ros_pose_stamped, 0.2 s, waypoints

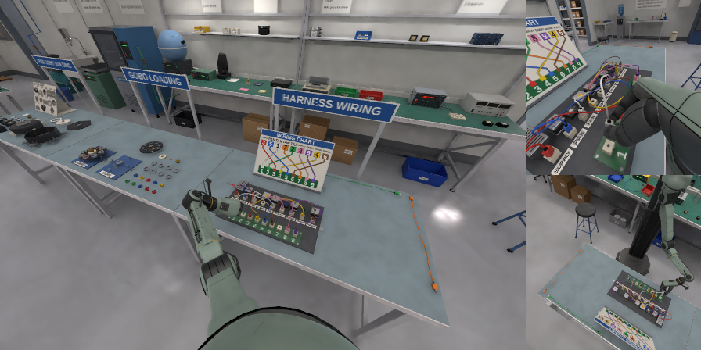R 685 274 896, 60 -3 -80, -8 -100 -2, 0, tips 20 43 149, 22 68 150, 8 54 76, -14 51 67. Base. Head 12 42. Camera 111 18 1661, 73 15 -67, 21 -98 0
pose: {position: {x: 0.6849, y: 0.2745, z: 0.8958}, orientation: {x: 0.948, y: -0.044, z: 0.317, w: 0.003}}
gripper: {position: 0.0000}
thumb: {thumb_x: 0.0199, thumb_y: 0.0429, thumb_z: 0.1487}
index: {index_x: 0.0216, index_y: 0.0682, index_z: 0.1504}
middle: {middle_x: 0.0081, middle_y: 0.0542, middle_z: 0.0759}
ring: {ring_x: -0.0136, ring_y: 0.0514, ring_z: 0.0674}
base: {forward: 0.0000, left: 0.0000, turn_left: 0.000}
head: {pan: 0.209, tilt: 0.731}

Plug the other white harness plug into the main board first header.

pose: {position: {x: 0.6849, y: 0.2747, z: 0.8806}, orientation: {x: 0.948, y: -0.044, z: 0.316, w: 0.001}}
gripper: {position: 0.0001}
thumb: {thumb_x: 0.0224, thumb_y: 0.0577, thumb_z: 0.1442}
index: {index_x: 0.0245, index_y: 0.0531, index_z: 0.1450}
middle: {middle_x: 0.0080, middle_y: 0.0534, middle_z: 0.0765}
ring: {ring_x: -0.0135, ring_y: 0.0506, ring_z: 0.0680}
